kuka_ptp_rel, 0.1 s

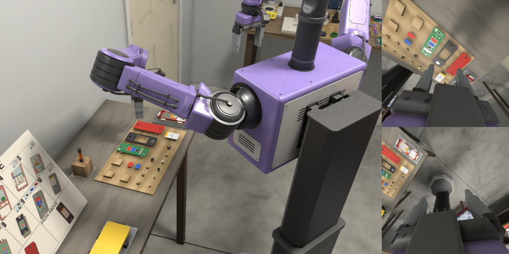R joints 144 42 60 116 97 102 -150, 400 -138 357, 0 0 -100, 0 -100 0, 94. L joints 118 44 47 98 86 78 -94, 525 242 151, 0 0 -100, 91 -41 0, 55. Torso joints 836. Base. Camera -523 771 962, 64 -47 -61, -57 -82 3

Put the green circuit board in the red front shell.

L: PTP_REL {A1 -0.22, A2 1.24, A3 -0.84, A4 0.82, A5 -0.68, A6 -1.05, A7 -3.49}
